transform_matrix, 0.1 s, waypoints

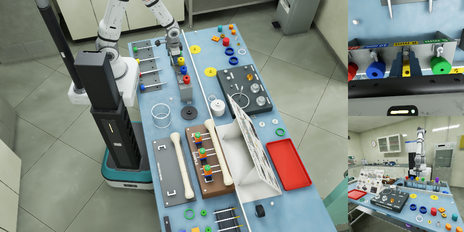R 167 -335 154, 0 0 -100, 95 30 0, 12. Base. Camera -1108 -520 1466, 56 10 -82, 10 -99 -5
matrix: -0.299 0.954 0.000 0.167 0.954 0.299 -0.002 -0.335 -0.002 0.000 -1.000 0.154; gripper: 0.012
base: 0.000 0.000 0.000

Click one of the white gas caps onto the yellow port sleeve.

matrix: -0.297 0.955 0.001 0.167 0.955 0.297 -0.003 -0.335 -0.003 0.000 -1.000 0.148; gripper: 0.000
